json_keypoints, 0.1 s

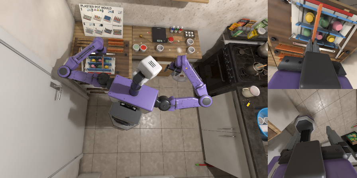R 379 -247 229, 0 0 -100, 0 -100 0, 94. L 326 401 145, 1 0 -100, -41 91 -1, 5. Base. Camera -179 2 1193, 29 1 -96, 34 -93 10
{"right": {"points": [379.1, -246.6, 349.4, 379.7, -189.7, 229.4, 379.3, -303.7, 229.5]}, "left": {"points": [324.9, 400.7, 265.0, 321.3, 412.0, 144.9, 331.4, 389.3, 145.1]}, "base": [0.0, 0.0, 0.000]}

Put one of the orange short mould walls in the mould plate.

{"right": {"points": [380.0, -246.6, 349.0, 380.6, -189.7, 228.9, 380.2, -303.7, 229.1]}, "left": {"points": [316.8, 402.1, 252.2, 313.8, 411.0, 132.2, 320.7, 392.2, 132.2]}}
